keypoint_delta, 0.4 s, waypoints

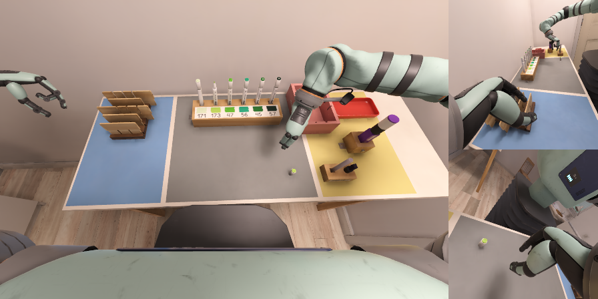R 181 429 234, -1 100 -1, -55 -1 -83, 15, tips 13 20 105, 13 59 106, 5 36 62. L -437 347 285, 36 82 -44, -76 -1 -64, 15, tips 13 -20 104, 13 -59 105, 6 -36 62. Base. Head 0 57. Camera 553, 0 90 44, 100 0 0

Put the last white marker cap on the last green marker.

R544555440489500502519501500t500499500i500500500m500500500 L500500500496500497503500503t500500500i500500500m500500500 B500500500
